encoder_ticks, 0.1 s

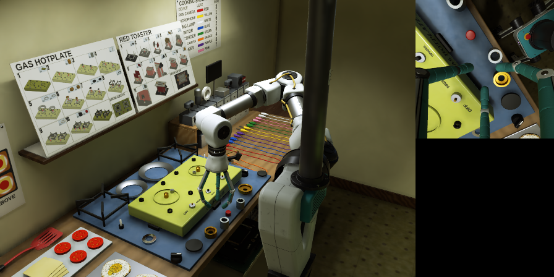R joints 120 59 -117 129 -81 79 131, 351 -186 109, 1 0 -100, -44 90 0, 44, tips 0 -28 200, 24 14 199, -24 14 200. Torso joints 342. Base. Camera -216 776 914, 48 -76 -44, -85 -53 -1
3419,2714,720,3520,1126,2952,3537,44,0,-28,200,24,14,199,-24,14,200,342,0,0,2048

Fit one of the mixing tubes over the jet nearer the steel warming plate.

3385,2734,698,3575,1073,2925,3482,44,0,-28,199,25,14,199,-24,14,199,343,0,0,2048
